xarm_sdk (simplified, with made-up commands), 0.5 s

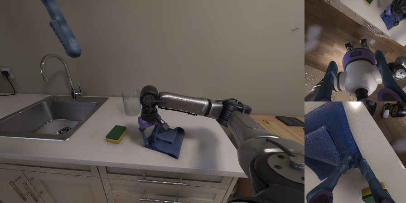R 431 -314 35, 0 0 -100, 20 98 0, 21. L 307 -32 416, 0 0 -100, 0 -100 0, 100. Camera 110 -59 421, 69 -58 -44, -64 -77 0
right.set_servo_cartesian([430.5, -314.4, 34.8, 180.0, 0.1, 168.2])
right.set_gripper_position(182)
left.set_servo_cartesian([306.6, -31.6, 416.4, 179.8, 0.0, 0.1])
left.set_gripper_position(850)

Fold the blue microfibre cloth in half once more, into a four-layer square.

right.set_servo_cartesian([425.9, -316.0, 66.8, 180.0, 0.1, 164.8])
right.set_gripper_position(240)
